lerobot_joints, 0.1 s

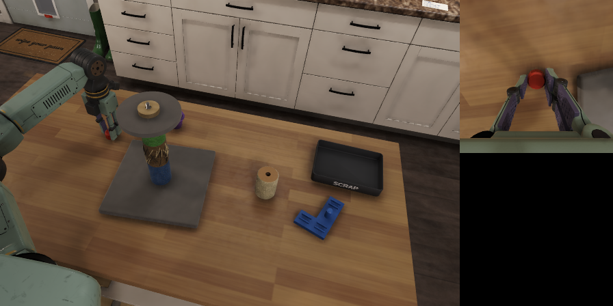R joints -52 100 85 77 81 97 -11, 808 133 30, 0 0 -100, -26 -97 0, 32. Torso joints 618. Base. Camera 82 -333 806, 67 7 -74, 14 -99 4
{"j1.pos": -51.9, "j2.pos": 100.2, "j3.pos": 84.7, "j4.pos": 76.6, "j5.pos": 81.2, "j6.pos": 97.3, "j7.pos": -10.9, "grip.pos": 27, "t1.pos": 617.8, "forward.pos": 0.0, "left.pos": 0.0, "turn_left.pos": 0.0}

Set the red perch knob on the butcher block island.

{"j1.pos": -51.9, "j2.pos": 100.1, "j3.pos": 84.8, "j4.pos": 76.6, "j5.pos": 81.2, "j6.pos": 97.3, "j7.pos": -10.9, "grip.pos": 46, "t1.pos": 617.8, "forward.pos": -0.2, "left.pos": 0.0, "turn_left.pos": 0.0}
